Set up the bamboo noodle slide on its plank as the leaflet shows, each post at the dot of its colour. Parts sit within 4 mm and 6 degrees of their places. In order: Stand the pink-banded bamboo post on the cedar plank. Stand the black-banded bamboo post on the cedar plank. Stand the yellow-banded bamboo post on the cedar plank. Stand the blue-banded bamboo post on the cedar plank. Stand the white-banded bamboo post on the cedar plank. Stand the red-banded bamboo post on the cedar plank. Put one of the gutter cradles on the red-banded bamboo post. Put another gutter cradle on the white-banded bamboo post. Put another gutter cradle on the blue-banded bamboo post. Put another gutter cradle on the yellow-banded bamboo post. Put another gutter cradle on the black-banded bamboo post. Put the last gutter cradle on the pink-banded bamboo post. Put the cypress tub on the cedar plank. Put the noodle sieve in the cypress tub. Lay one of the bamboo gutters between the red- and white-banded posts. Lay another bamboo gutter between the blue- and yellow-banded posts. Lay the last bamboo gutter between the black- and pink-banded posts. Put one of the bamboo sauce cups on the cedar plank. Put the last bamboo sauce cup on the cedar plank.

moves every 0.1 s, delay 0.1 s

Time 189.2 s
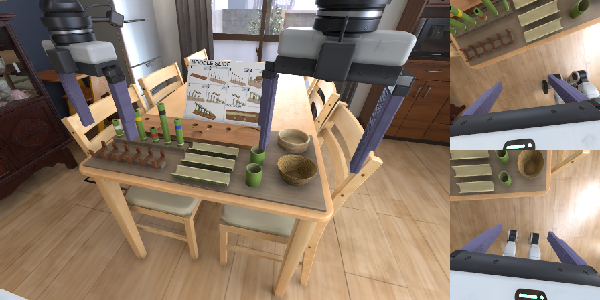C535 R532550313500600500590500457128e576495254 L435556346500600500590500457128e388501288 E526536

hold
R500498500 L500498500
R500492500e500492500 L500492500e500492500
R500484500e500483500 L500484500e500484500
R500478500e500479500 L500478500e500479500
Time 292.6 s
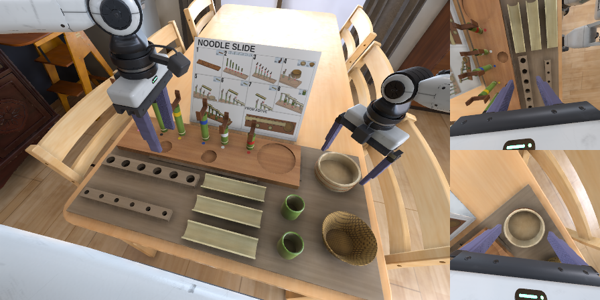C551 R587625332500600499550499414128e610531266 L466592324499600501474500403062e396517302 E514552

L528524463e519500513
L527524463
L527524463
L527525463
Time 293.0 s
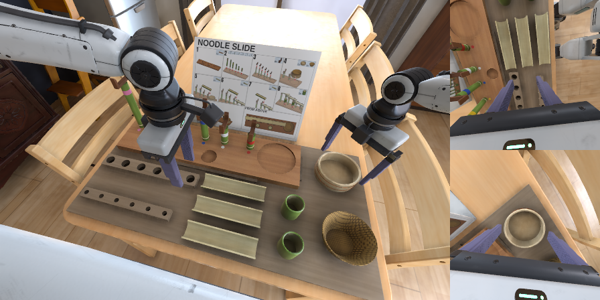C551 R587624332500600500550500413128e610531266 L478603308499600500474500403062e407518309 E514552

L527526464
L527526464
L527526465
L523526470
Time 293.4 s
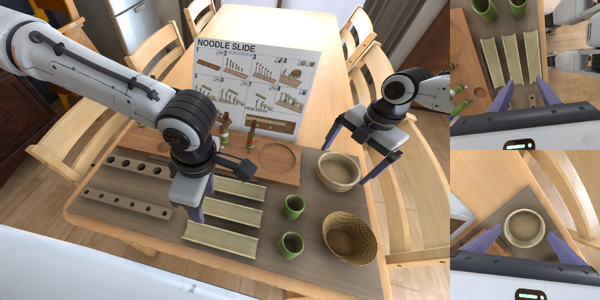C551 R587624332500600500550500413128e610531266 L490614291499600500474500403062e425524316 E514552

L518525476e533515506
L509521487
L503516496
L500509500
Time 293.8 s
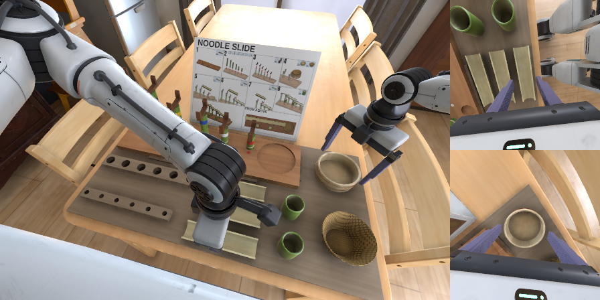C551 R587625332500600500550500413128e610531266 L496625283499600500474500403062e435530317 E514552

hold
hold
hold
R499505500
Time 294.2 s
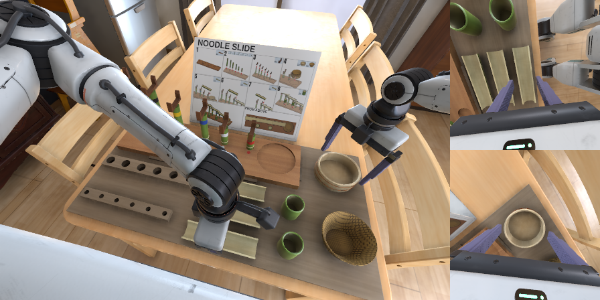C551 R587625332500600500550500413128e610531266 L496626283500600500474500403062e435531317 E514552

R499512501
R499520501
R499524500
R500521500
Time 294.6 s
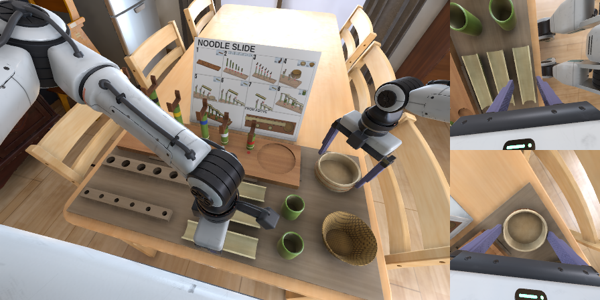C551 R586632332500600500550500413128e609535267 L496626283500600500474500403062e435531317 E514552

R501514500
R500507500
R500502500
hold
